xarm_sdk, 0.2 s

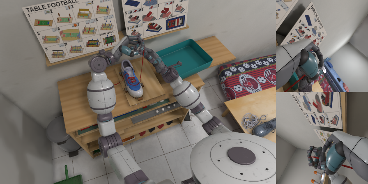R 802 -24 1141, -26 64 72, 96 24 13, 6, tips 24 39 134, 26 77 136, 9 55 93. L 785 -6 1213, -46 -89 -5, -87 46 -15, 0, tips 26 -49 134, 30 -64 135, 8 -56 79. Base. Camera 176 271 1826, 51 -20 -84, -37 -93 0
right.set_servo_cartesian([802.2, -24.3, 1140.8, 10.0, -42.8, -82.7])
right.set_gripper_position(44)
right.move_thumb(23.9, 39.4, 133.7)
right.move_index(26.4, 77.4, 135.7)
right.move_middle(8.8, 54.6, 93.0)
left.set_servo_cartesian([785.2, -6.3, 1212.6, -109.1, -80.6, 171.4])
left.set_gripper_position(0)
left.move_thumb(25.9, -49.5, 133.6)
left.move_index(30.3, -64.4, 135.3)
left.move_middle(8.5, -56.1, 78.6)
base.move(0.0, 0.0, 0.0)

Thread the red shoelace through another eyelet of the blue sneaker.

right.set_servo_cartesian([799.1, -12.4, 1145.9, 9.3, -37.6, -81.8])
right.set_gripper_position(46)
right.move_thumb(23.9, 39.2, 133.7)
right.move_index(26.4, 77.4, 135.6)
right.move_middle(8.7, 54.4, 92.6)
left.set_servo_cartesian([786.2, 1.8, 1201.6, -109.0, -80.0, 169.9])
left.move_thumb(26.1, -59.3, 128.2)
left.move_index(29.9, -56.2, 130.0)
left.move_middle(8.5, -55.5, 78.9)
base.move(0.2, 0.0, 0.0)
